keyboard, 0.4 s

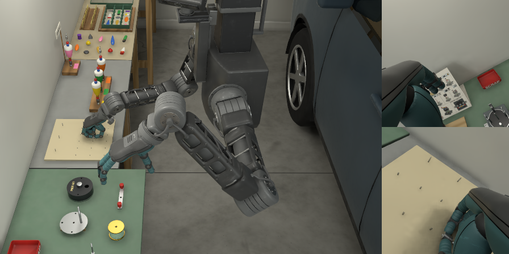R -384 1383 1520, 1 100 0, -100 1 4, 1, tips 17 34 106, 19 57 107, 7 44 68, -10 41 60. L -129 837 800, 0 100 0, 99 0 15, 96, tips 15 12 123, 21 -106 124, 4 -106 125, -13 -107 122. Base. Camera 1389, 2 65 76, 100 -4 0

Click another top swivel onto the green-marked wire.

R> a6 r31 w14 i5 q1 j1 x1 thumb 1 8 -4 index 1 -8 -5 middle 0 0 -3 ring 0 1 -2
